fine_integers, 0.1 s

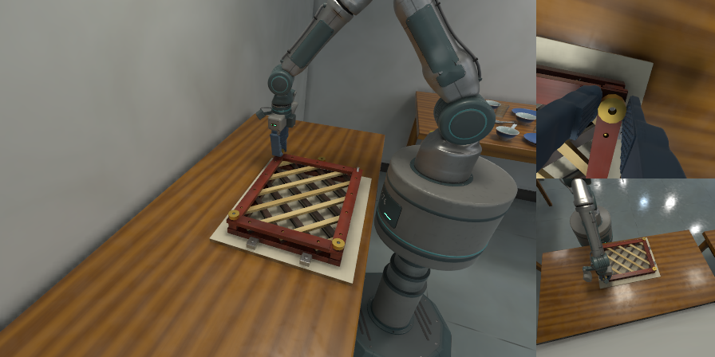R 503 -186 79, -5 -9 -100, -45 -89 10, 27. Base. Camera 585 742 576, -3 -83 -56, -100 3 2
50269,-18626,7928,29626,-7086,-397,2689,0,0,0

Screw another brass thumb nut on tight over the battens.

50102,-18570,7800,29268,-8503,-484,1677,-5,6,1
